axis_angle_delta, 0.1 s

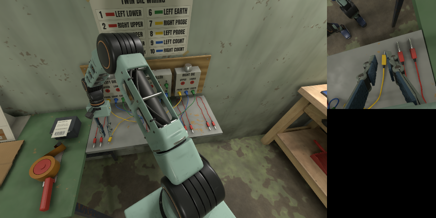R 513 149 81, -27 12 -95, 37 93 2, 23. Camera -12 95 749, 58 -34 -74, -50 -87 0

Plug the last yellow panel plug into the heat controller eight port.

position: 0.1 -0.1 -0.1; rotation: 0.15 -0.12 -0.98 1.4
